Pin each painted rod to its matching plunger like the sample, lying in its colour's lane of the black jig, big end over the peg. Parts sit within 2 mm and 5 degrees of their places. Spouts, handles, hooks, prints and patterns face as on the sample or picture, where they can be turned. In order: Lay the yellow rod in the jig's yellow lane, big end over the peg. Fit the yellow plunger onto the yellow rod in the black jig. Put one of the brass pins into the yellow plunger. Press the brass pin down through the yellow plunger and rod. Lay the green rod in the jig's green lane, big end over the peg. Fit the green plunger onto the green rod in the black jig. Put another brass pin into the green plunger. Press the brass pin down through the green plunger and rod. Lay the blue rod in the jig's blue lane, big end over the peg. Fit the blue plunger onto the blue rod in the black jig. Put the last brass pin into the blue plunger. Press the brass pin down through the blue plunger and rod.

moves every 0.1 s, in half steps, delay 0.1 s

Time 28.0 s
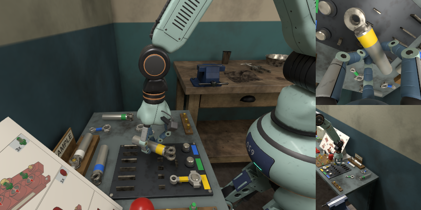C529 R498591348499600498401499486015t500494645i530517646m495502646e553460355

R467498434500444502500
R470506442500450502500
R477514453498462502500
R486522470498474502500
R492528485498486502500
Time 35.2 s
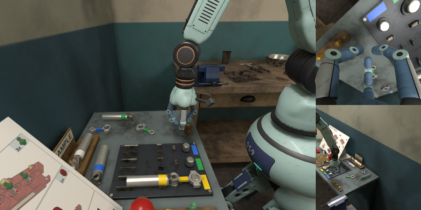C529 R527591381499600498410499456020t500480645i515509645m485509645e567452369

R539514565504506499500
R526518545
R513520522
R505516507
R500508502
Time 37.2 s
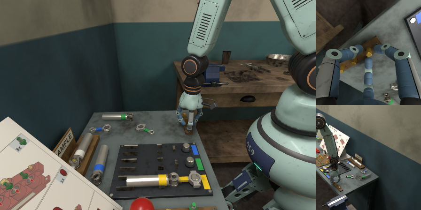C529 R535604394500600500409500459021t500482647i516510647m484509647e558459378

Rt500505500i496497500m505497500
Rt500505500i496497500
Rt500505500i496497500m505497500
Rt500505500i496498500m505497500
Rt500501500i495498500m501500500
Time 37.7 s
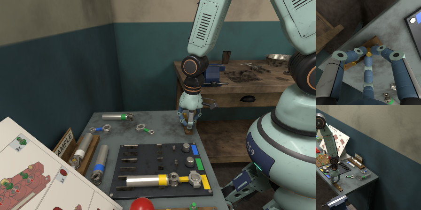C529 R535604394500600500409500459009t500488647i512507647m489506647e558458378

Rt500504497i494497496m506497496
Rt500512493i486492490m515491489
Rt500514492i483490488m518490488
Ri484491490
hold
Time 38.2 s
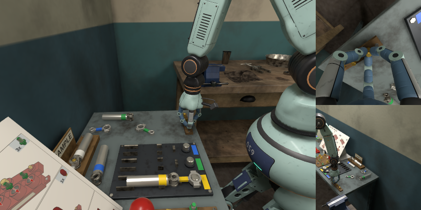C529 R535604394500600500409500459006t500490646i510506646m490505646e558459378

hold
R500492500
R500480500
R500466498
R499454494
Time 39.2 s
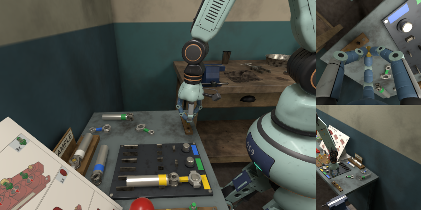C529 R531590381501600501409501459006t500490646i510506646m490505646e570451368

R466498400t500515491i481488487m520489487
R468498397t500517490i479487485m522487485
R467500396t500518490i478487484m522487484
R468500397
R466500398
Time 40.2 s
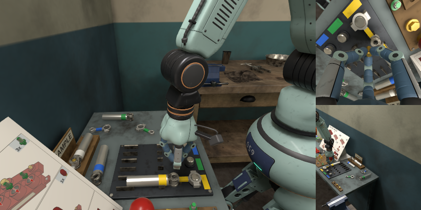C529 R515591331500600501409501459005t500490646i510506646m491505646e560456348

R494510487
hold
R500502498
hold
hold
hold
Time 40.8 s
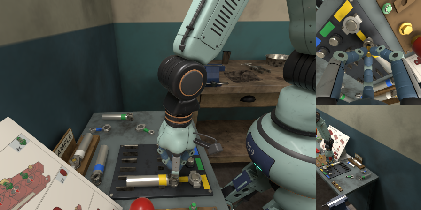C529 R514593330500600500409500459005t500490646i510506646m491505646e559457347

R500502502
R500506502
R500510502
R500510500
R500510500
R500512500
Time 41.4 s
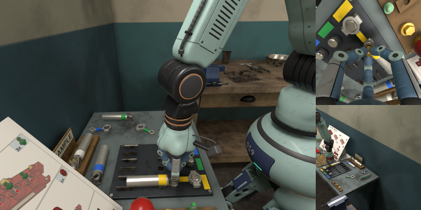C529 R514595330500600500409500459005t500490646i510506646m491505646e557458347

R500516500
R500518500
R500520500
R500516500
R500512500
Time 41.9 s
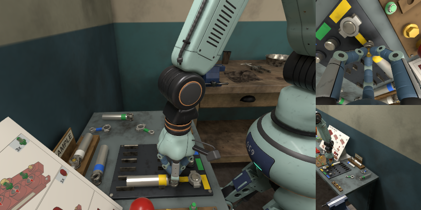C529 R514598330500600500409500459005t500490646i510506646m491505646e555460346

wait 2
Rt500509495i488492493m512493493
Rt500499500i499500500m501500500
Rt500498500i502501500m498501500
Rt500496500i503502500m496502500
Rt500496500i504502500
Rt500497500m496502501
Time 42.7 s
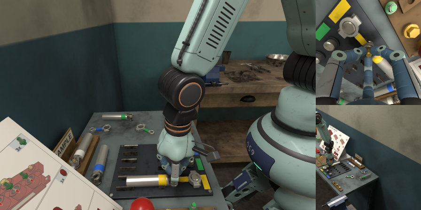C529 R514599330500600500409500459010t500487646i511506645m489506645e555461346

Ri504503501m496502501
Ri504503502m496503502
R500502500t500494500i510506502m489507502
R500496500t500493500i512507503m487508503
R500484500m487507503
R500470500i502501501m493504502
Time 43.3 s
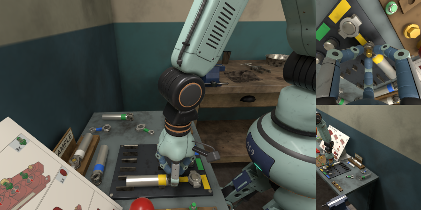C529 R514598330500600500409500459030t500479646i521512646m480512646e556460346

R502466500t500499501i498499500m501499500
R502472498i497498500m504498500
R500482498m504498499
hold
hold
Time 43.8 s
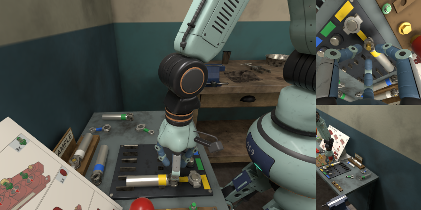C529 R514591330500600500409500459031t500477647i520512647m479512647e560457347

hold
Rt500503500m501499501
Rt500514500i498500503m500500504
Rt500535496i496500507m499500508
Rt500548486i495501508m505496507
Rt500541483i494500504
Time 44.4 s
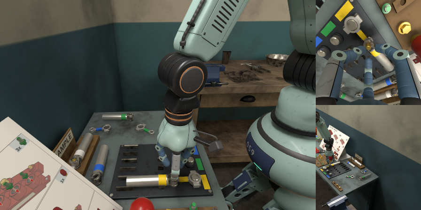C529 R514591330500600500409500459016t500500647i519513653m478513653e560457347

Ri494499501
Ri495498500m504497500
Rt500501499i497498499m503498499
Rt500497502i491493491m505498492
Rt500479513i497495476m504498476
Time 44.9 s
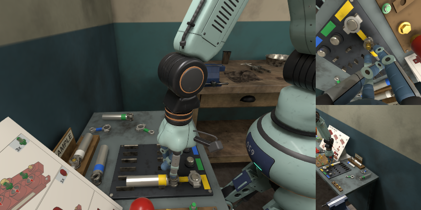C529 R514591330500600500409500459027t500532631i512511655m486507655e560457347

Rt500470516i505499460m498502460
Rt500477511i510503466m494505465
Rt500483508m495505478
Rt500492503i501503487m498504488
Rt500494502i502502494m497502495
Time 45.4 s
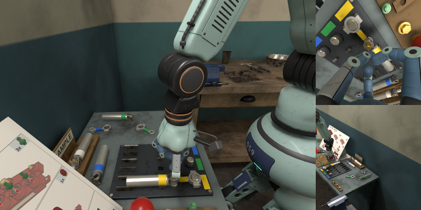C529 R514591330500600500409500459009t500505645i514508613m486508612e560457347

hold
R500500500502500498500
R498502500503500492500
R498506498507500481500
R496508499514500470500
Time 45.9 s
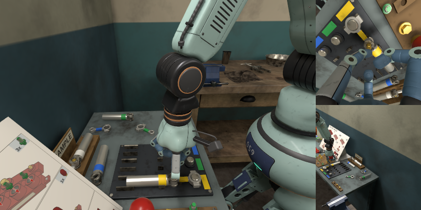C529 R514591330505600502409505459009t500500647i516509608m483510609e557459346

R494510497515500466500
R494512497514500468500
R496514499511500476500
R498516500508500485500
R500518500
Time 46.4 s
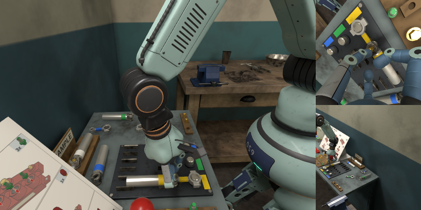C529 R513594329531594514414534461009t500500647i516509608m483510609e546469341

R500522500
R500526500t500499500
R500524500
R500520500
R500518500
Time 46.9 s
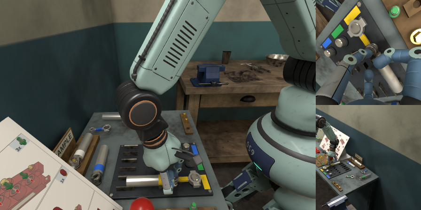C529 R513598329533593515415536462009t500500646i516509608m483510609e543472340

R500518500t500499501
hold
hold
R502512500
R502502500498500502500
R502490502494500513500t500499502
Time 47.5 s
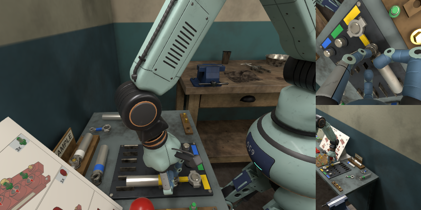C529 R514598329532593515415536461009t500500646i516509608m483510609e544472341

R504476501489502524500t500499502
R506468503485502534500
R506470503483500539500t500501499
R505476503486500532500
R504486501491500521500
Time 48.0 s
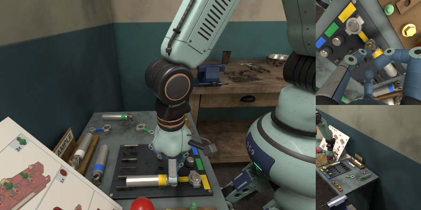C529 R514592330505600502409505459009t500500647i516509608m483510609e558458347

R502494500495500511500
hold
hold
hold
Rt500496502i501501504m499500503
Rt500476507i509505521m492504520
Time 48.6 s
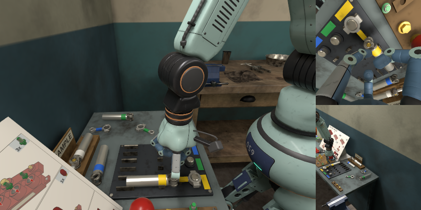C529 R514591330500600500409500459010t500500647i516510609m483510609e560457347

Rt500452508i529517537m471516537
Rt500435501i543525533m457525533
Rt500443494i545526517m455526517
Rt500463492
Ri514508498m486508498
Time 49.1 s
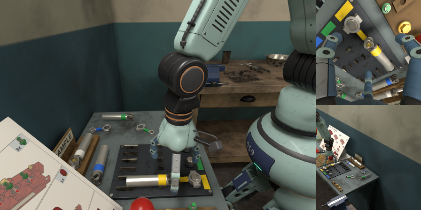C529 R514591330500600500409500459137t500424649i566539648m433538648e560457347

Rm496503499
hold
R497500506t500512499i490494500m511494500
R492500517i489493500m511494500
R485500536t500511499i490494500m509495499
R474500560t500507500i491494500m509495500
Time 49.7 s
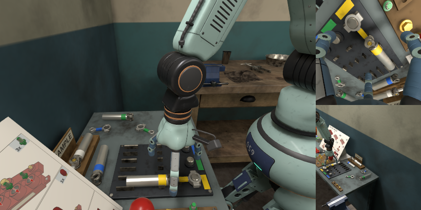C529 R513591332500600500409500459124t500429647i560535647m439535647e560457349

R465500582t500506500i490494500m510494500
R459502597t500505500i490494500m510494500
R457502601t500506500i490494500m510494500
R458500603t500507500i490494500m510494500
R456498605t500508500i490494500m510494500
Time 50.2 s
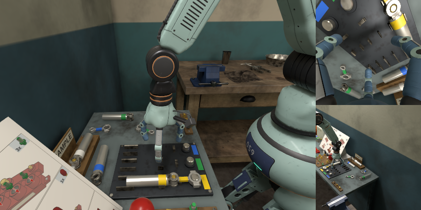C529 R503591356500600500409500459097t500439647i547527647m453527647e554459360

R456500605502502500500t500509500i490494500m510494500
R457500601t500509500i490494500m510494500
R456502603t500509500i495498500m505497500
R461506594t500510500i495498500m505497500
R467512579t500512500i497498500
